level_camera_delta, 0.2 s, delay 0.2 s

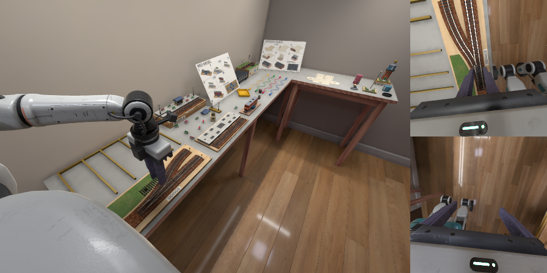R 384 177 -33, 0 100 0, 80 0 -60, 128. L -154 449 343, 0 100 0, 80 0 -60, 28. Base. Head 37 39. Camera 553, 0 63 78, 100 0 0

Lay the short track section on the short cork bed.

R500500500 L500500500500500500492 B441500500 E500500
